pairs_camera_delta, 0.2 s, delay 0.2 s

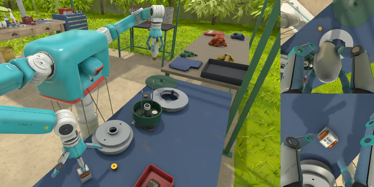R -243 275 632, 2 84 55, -61 -42 67, 72, tips 0 -43 123, 95 0 110, 0 43 123, -96 0 108. L 95 -295 1028, -1 84 54, 35 -50 79, 45, tips 0 29 122, 29 0 123, 0 -29 122, -29 0 122. Base. Camera 679, 1 -84 -54

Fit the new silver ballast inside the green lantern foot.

R: position x=-1 y=+36 z=+30 rotation rx=+2.6 ry=+2.7 rz=-2.2 grip=+1 thumb thumb_x=+0 thumb_y=+0 thumb_z=+0 index index_x=+2 index_y=+0 index_z=-2 middle middle_x=+0 middle_y=+0 middle_z=+0 ring ring_x=+1 ring_y=+0 ring_z=+1 | L: position x=+0 y=+0 z=+0 grip=-15 thumb thumb_x=+1 thumb_y=-29 thumb_z=-15 index index_x=-44 index_y=-1 index_z=-31 middle middle_x=+9 middle_y=+43 middle_z=-31 ring ring_x=+33 ring_y=-2 ring_z=-19
